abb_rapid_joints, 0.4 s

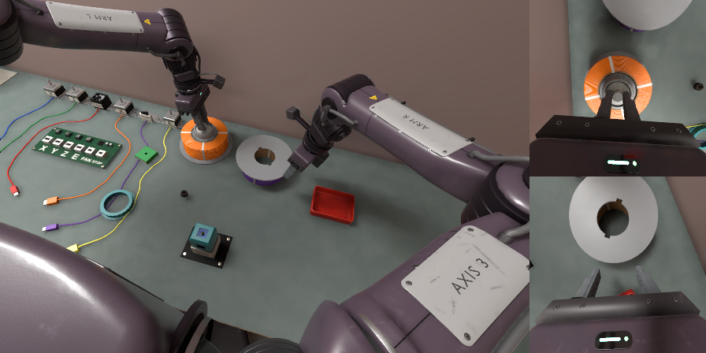R joints 102 46 -114 92 -61 13 -109, 549 -206 94, 9 22 -97, 92 -40 0, 64. L joints 102 12 -125 60 -59 32 -127, 622 98 92, -1 -16 -99, -100 0 1, 19. Torso joints 725. Base. Camera 120 -184 643, 56 8 -83, 25 -96 8
T_ROB_R: MoveAbsJ [101.8,46.4,-113.6,91.7,-61.2,12.6,-109.3], vmax, fine, tool0;
T_ROB_R: g_MoveTo 63.8;
T_ROB_L: MoveAbsJ [102.2,12.3,-125.0,59.5,-59.1,32.4,-127.1], vmax, fine, tool0;
T_ROB_L: g_MoveTo 18.8;
Set_torso [725.5];
Set_base [0.0,0.0,0.0];

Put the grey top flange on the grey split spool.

T_ROB_L: MoveAbsJ [102.7,12.6,-124.8,60.1,-59.2,32.3,-127.1], vmax, fine, tool0;
T_ROB_L: g_MoveTo 29.8;
Set_base [0.1,0.0,0.0];
